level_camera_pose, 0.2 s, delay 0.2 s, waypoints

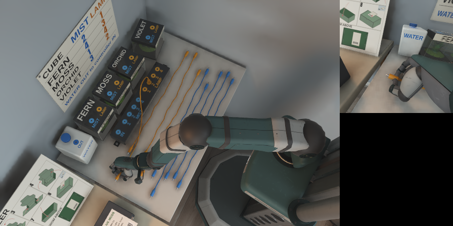R -196 1351 241, -30 85 -43, -82 0 57, 1, tips 18 35 106, 19 56 108, 7 44 63. Base. Camera 1361, 1 93 37, 100 -2 0
R451838310470585457418500557001t500500500i500500500m500500500 B500500500

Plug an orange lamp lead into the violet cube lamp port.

R461810328469591474414485549000t501512494i501488493
